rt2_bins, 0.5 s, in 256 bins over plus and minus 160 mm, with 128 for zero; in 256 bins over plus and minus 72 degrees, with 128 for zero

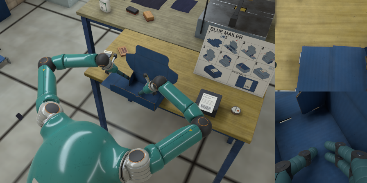R 572 15 825, 23 52 -82, 92 -40 1, 12, tips 0 -15 146, 12 14 146, -12 14 146. L 601 226 840, 50 5 -87, 2 -100 -4, 126, tips 0 89 137, 12 -87 139, -12 -87 139. Base. Camera -269 -468 1976, 55 34 -77, 52 -86 -1

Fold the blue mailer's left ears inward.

0 128 128 128 128 128 128 219 128 128 128 128 128 128 128 129 128 66 183 126 128 162 128 0 128 128 128 128 128 128 128 128 128 128 128 128
